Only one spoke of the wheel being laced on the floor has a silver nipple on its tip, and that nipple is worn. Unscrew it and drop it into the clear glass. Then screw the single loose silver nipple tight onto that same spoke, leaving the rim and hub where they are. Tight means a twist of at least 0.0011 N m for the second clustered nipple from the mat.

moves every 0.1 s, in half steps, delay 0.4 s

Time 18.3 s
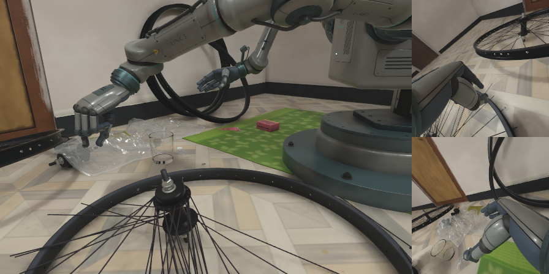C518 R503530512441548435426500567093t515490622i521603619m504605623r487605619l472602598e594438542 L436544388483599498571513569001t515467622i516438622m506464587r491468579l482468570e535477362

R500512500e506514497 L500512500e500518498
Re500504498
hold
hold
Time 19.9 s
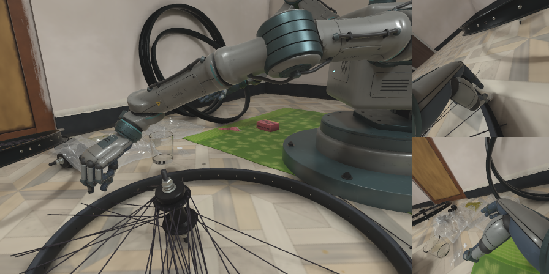C518 R503540512441548435426501567093t515490622i521603619m504605623r487605619l472602598e595448542 L434571387483599498572513568001t515467622i516438622m506464587r491468579l482468570e533497366

L500522514
L500532504
L500532500
L500524500
L500520500
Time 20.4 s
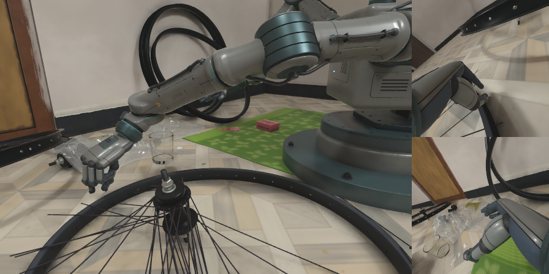C518 R503540512441548435426501567093t515490622i521603619m504605623r487605619l472602598e595448542 L434572389483599498572513568001t515467622i516438622m506464587r491468579l482468570e533497367

L500518500
L500510500
hold
Lt501500500
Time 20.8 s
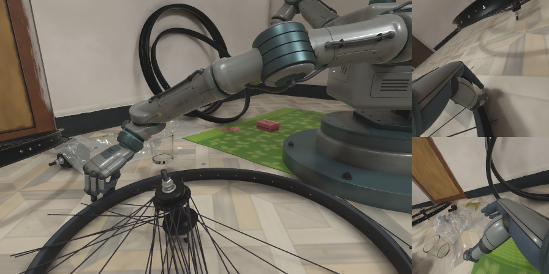C518 R503540512441548435426501567093t515490622i521603619m504605623r487605619l472602598e595448542 L434579389483599498572513568001t515467622i516438622m506464587r491468579l482468570e533501369

hold
L500502498t501500500
L493490493
L485476488
L487482490
L495500493
L502512500
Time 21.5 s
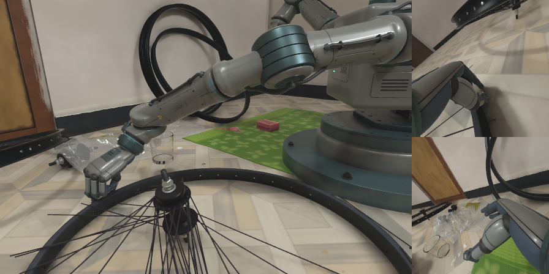C518 R503540512441548435426501567093t515490622i521603619m504605623r487605619l472602598e595448542 L434580389483599499572513568001t515467622i516438622m506464587r491468579l482468570e532502370

L506508505
L507510505
L506510505t499500500
L503502506
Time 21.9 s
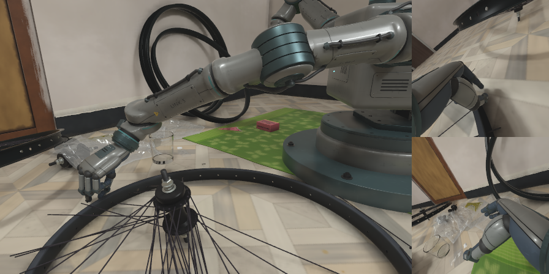C518 R503540512441548435426501567093t515490622i521603619m504605623r487605619l472602598e595448542 L432578387483599498572513568001t515467622i516438622m506464587r491468579l482468570e532501370

L501490506
L494484499
L491486491
L493496489
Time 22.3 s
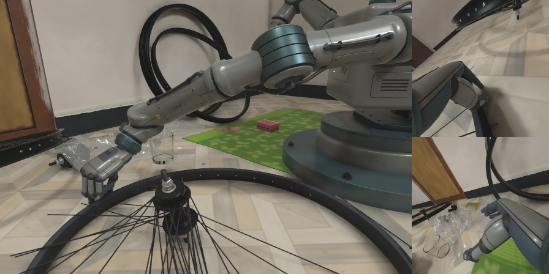C518 R503540512441548435426501567093t515490622i521603619m504605623r487605619l472602598e595448542 L433579388483599498572513568000t515467622i516438622m506464587r491468579l482468570e532502370

L497506492
L502512498
L506510505
L507514507
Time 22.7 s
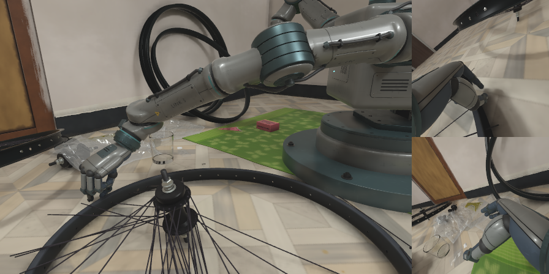C518 R503540512441548435426501567093t515490622i521603619m504605623r487605619l472602598e595448542 L432577388483599498572513568000t515466622i516438622m506464587r491468579l482468570e532501370

L507512507
L503500506
L499488506t501500500
L494482499
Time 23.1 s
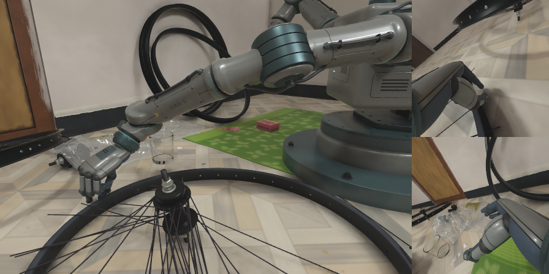C518 R503540512441548435426501567093t515490622i521603619m504605623r487605619l472602598e595448542 L433578387483599499572513568000t515466622i516438622m506464587r491468579l482468570e532501370

L491486491
L493496489
L497506492
L502512498
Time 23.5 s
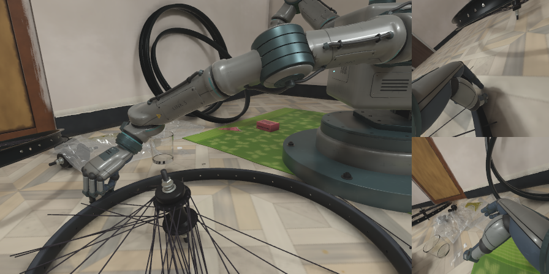C518 R503540512441548435426501567093t515490622i521603619m504605623r487605619l472602598e595448542 L433578389483599498572513568001t515467622i516438622m506464587r491468579l482468570e532501370

L506510505
L507512507t499500500
L507510507
L503500506
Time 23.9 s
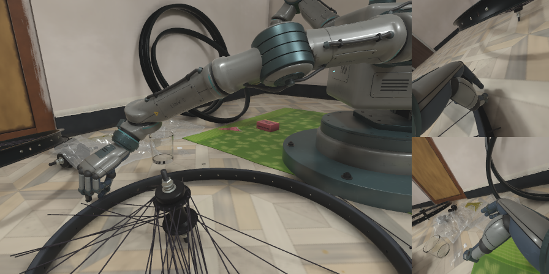C518 R503540512441548435426501567093t515490622i521603619m504605623r487605619l472602598e595448542 L432577387483599498572513568001t515467622i516438622m506464587r491468579l482468570e532501370

L499488506
L494484499e500498498
L491488491e500502498
L493498489e500504500
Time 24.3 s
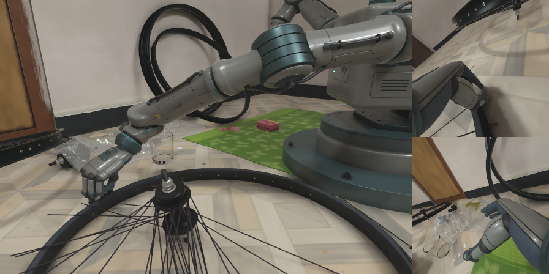C518 R503540512441548435426501567093t515490622i521603619m504605623r487605619l472602598e595448542 L433580388483599498572513568000t515466622i516438622m506464587r491468579l482468570e532502370

L497504492e500504500
L502510498e500504500
L506510503e500506498
L507512507
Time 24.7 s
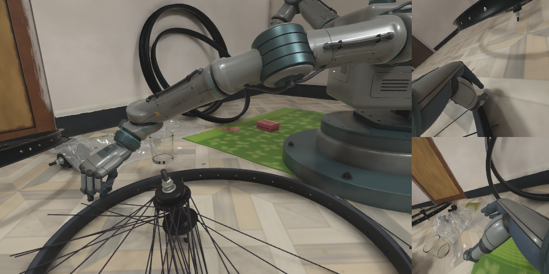C518 R503540512441548435426501567093t515490622i521603619m504605623r487605619l472602598e595448542 L432577388483599498572513568000t515466622i516438622m506464587r491468579l482468570e532501370

L507512509
L507504511
L509498513
L505494511
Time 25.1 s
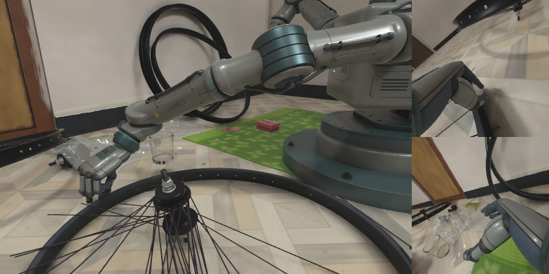C518 R503540512441548435426501567093t515490622i521603619m504605623r487605619l472602598e595448542 L433578387483599498572513568000t515466622i516438622m506464587r491468579l482468570e532502370

hold
hold
hold
L491490489
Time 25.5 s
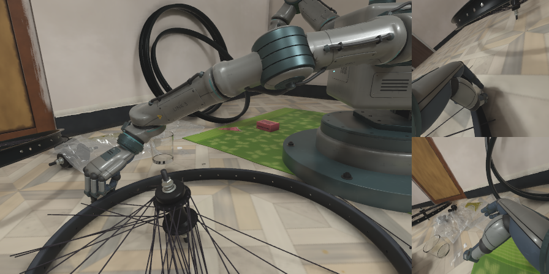C518 R503540512441548435426501567093t515490622i521603619m504605623r487605619l472602598e595448542 L434579390483599498572514568000t515466622i516438622m506464587r491468579l482468570e532502370

L482482480
L486490482
L495504491
L502510500
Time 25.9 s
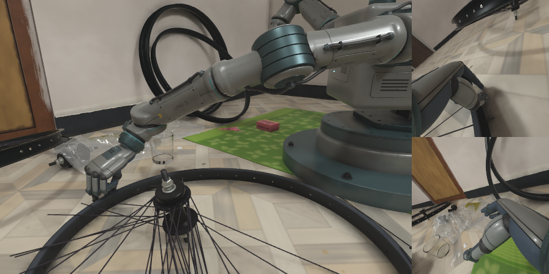C518 R503540512441548435426501567093t515490622i521603619m504605623r487605619l472602598e595448542 L434579390483599498572513568000t515466622i516438622m506464587r491468579l482468570e532502370

L506510505
L507514507
L507512507
L503500506
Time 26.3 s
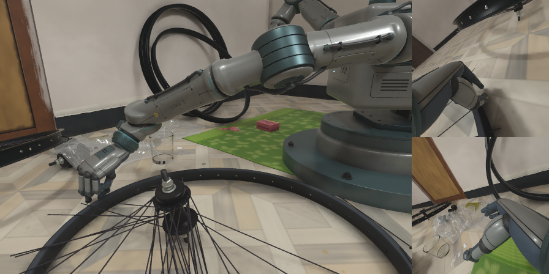C518 R503540512441548435426501567093t515490622i521603619m504605623r487605619l472602598e595448542 L432578387483599498572513568000t515466622i516438622m506464587r491468579l482468570e532502370

L500490504
L494484497
L491486491
L493494489
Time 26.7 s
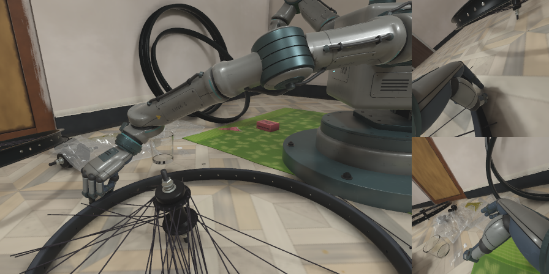C518 R503540512441548435426501567093t515490622i521603619m504605623r487605619l472602598e595448542 L433580388483599498572513568000t515466622i516438622m506464587r491468579l482468570e532502370

L497504494
L502510498
L506510505
L507512507
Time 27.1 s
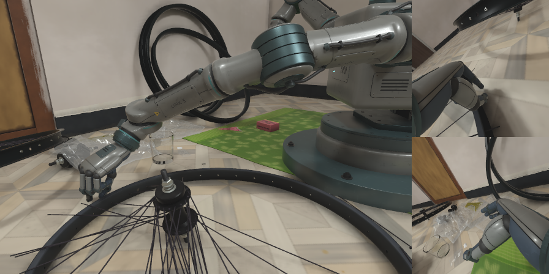C518 R503540512441548435426501567093t515490622i521603619m504605623r487605619l472602598e595448542 L432577387483599498572514568000t515466622i516438622m506464587r491468579l482468570e532501370

L507514507
L505508509t501505502
L503498506t500507503
L498492500t500508503
